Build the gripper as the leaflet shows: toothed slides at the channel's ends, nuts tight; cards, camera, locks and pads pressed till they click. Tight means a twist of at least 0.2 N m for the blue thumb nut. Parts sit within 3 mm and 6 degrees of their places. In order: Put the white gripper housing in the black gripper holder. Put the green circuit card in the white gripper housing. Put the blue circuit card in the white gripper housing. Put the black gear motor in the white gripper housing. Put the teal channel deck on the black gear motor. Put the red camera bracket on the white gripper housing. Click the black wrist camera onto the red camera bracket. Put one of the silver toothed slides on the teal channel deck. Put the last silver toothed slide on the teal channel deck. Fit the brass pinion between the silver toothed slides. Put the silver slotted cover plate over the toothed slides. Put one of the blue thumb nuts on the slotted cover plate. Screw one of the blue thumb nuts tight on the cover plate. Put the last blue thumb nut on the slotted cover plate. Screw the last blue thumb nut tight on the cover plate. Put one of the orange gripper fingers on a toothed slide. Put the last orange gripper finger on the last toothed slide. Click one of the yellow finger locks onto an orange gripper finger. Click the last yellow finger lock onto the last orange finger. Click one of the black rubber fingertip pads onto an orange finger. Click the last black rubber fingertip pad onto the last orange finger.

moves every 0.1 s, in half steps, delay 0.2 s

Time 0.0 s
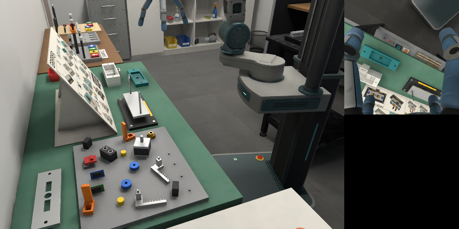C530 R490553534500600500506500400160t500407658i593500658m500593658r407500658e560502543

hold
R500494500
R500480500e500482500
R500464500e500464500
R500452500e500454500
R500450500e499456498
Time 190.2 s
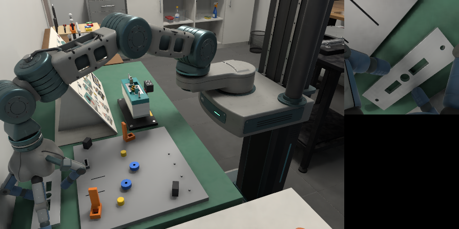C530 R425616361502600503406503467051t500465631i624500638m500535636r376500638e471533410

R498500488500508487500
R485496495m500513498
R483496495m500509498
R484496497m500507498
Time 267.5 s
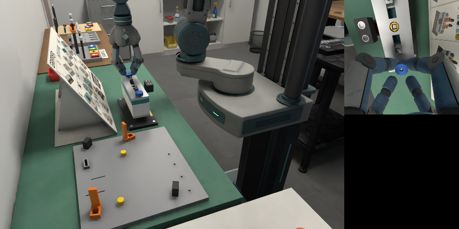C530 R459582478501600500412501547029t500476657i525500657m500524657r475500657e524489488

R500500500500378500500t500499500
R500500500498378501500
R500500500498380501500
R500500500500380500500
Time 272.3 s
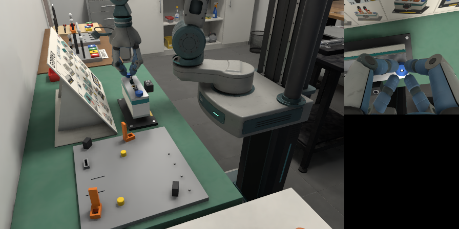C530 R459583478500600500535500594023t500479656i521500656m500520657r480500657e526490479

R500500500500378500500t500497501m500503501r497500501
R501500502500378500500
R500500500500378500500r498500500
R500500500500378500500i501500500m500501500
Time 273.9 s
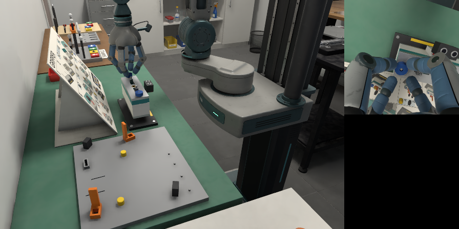C530 R459583478501600500505500400030t500475657i525500657m500525657r475500657e523489495

R500510500498378501500t500504500i496500500m500495500r505500500
R500514500498378501500
R500514500500394500500t500504500i496500500m500495500r505500500
R500510500501476502500t500504500i496500500m500495500r505500500
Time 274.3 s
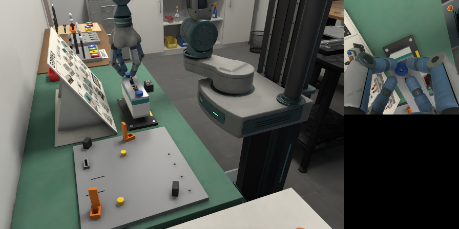C530 R459584478501600500581499441026t500477657i523500657m500523657r477500658e521489497

R500504500501566502500t500501500i499500500m500498499r502500499
R500502500500614500500t500507497i489500495m500488494r511500494e500500500
R500502500500624500500t500513492i478500488m500478487r522500487
R500502500500624500500t500518490i472500483m500472483r527500484
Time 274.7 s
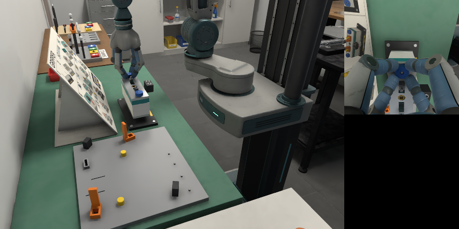C530 R459586478500600500581500441022t500479658i522500658m500521658r480500658e521489496

R500500500500624500500
R500498500500622500500t500516491i474500485
R500500500500622500500
R502500499500622500500
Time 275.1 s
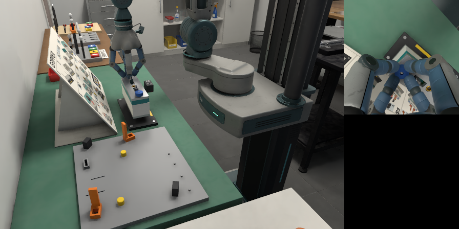C530 R459586478500600500504500400019t500481656i519500656m500519657r482500657e522489495

R502498499499622498500
R499500498499622498500e499498492
R499500498500622500500
R502498499500622500500
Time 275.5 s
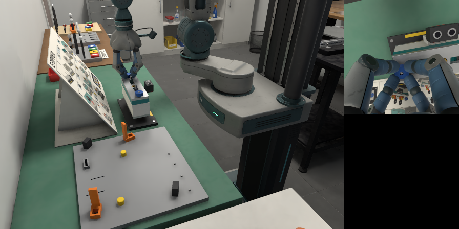C530 R459586478500600500425500434019t500481656i519500656m500519657r481500657e522489493

R499500498500624500500
R499500498500622500500
R499498498500622500500
R499498498499622498500
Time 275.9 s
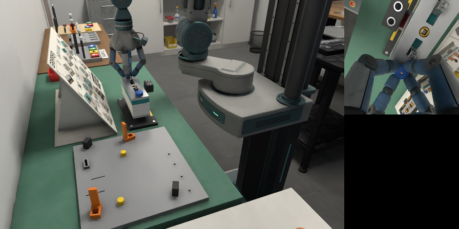C530 R459586478500600500401500517019t500481656i519500656m500519657r481500657e523489489

R499500498500622500500e502500482
R499500498500622500500
R499498498500622500500
R499498498500622500500
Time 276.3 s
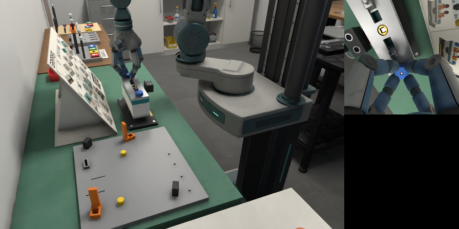C530 R459586478500600500451500587019t500481656i519500656m500519657r481500657e523489485

R499500498500622500500
R499500498500622500500e502502474
R499498498502614499500
R500498500502572499500
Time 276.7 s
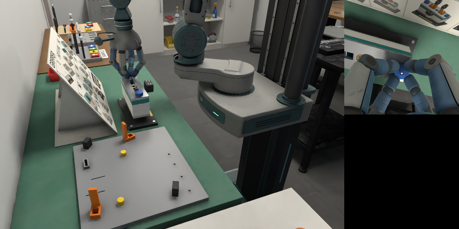C530 R459586478500600500526500597018t500481656i519500656m500519657r481500657e524490480

R500500500500528500500
hold
hold
R499492498t500511494i480500489m500479488r520500489
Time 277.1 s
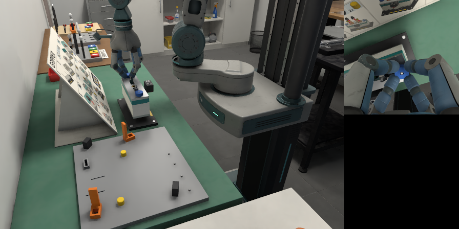C530 R459586478500600500573500569018t500481656i519500656m500519657r482500657e524490476

R500486500500492500500t500504498i493500497m500493497r507500497
R500482500501450502500t500499500i501500500m500501500r499500500
R499478498501406502500t500497500i503500500m500503500r497500500
R500488500500384500500t500497500
